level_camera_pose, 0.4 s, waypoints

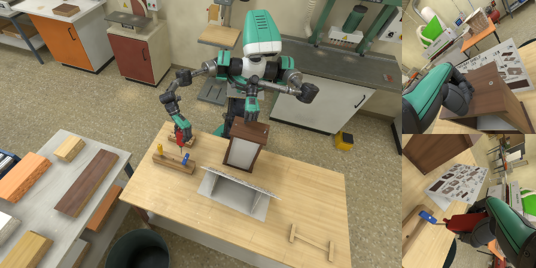R -77 872 635, -19 91 -38, 92 3 -39, 38, tips 16 20 124, 21 72 126, 4 74 125, -13 70 121, -27 70 109. L 272 845 728, -2 95 -30, 7 30 95, 0, tips 21 -44 80, 17 -48 125, 6 -43 74, -10 -40 66, -22 -39 60. Base. Camera 1209, 2 80 60, 100 -3 0
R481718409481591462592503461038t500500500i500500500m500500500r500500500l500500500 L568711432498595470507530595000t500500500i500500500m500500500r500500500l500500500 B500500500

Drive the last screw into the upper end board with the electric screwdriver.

R499698405478590463589503455023t499512498i500493499m500496499r500498500 L568711432497595470507530595000t500500501l500501500
